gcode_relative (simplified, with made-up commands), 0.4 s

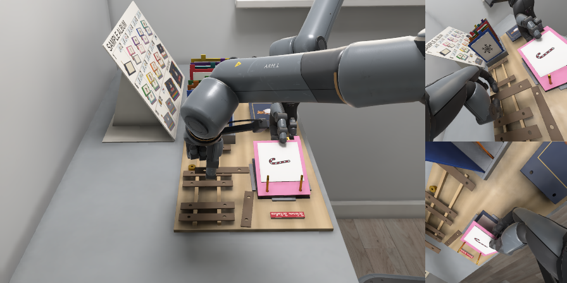R 490 -26 66, -9 95 -29, 6 -29 -95, 5, tips 17 36 124, 24 57 125, 6 57 124, -14 43 56. L 643 126 82, 0 0 -100, -29 96 0, 6, tips 17 -30 108, 25 -60 109, 6 -45 64, -14 -43 57. Base. Camera 551 816 582, 10 -84 -53, -99 -11 -1

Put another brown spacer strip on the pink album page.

T1 G91 G1 X2.3 Y-20.3 Z5.4 A0.0 B0.0 C0.0 S14.8
T1 M100 (thumb) -0.2 -3.8 0.0
T1 M100 (index) 0.6 5.2 0.0
T1 M100 (middle) 0.0 5.0 0.0
T1 M100 (ring) 0.0 -2.0 6.8
T2 G91 G1 X-83.2 Y-21.0 Z0.6 A0.0 B0.2 C0.2 S0.0
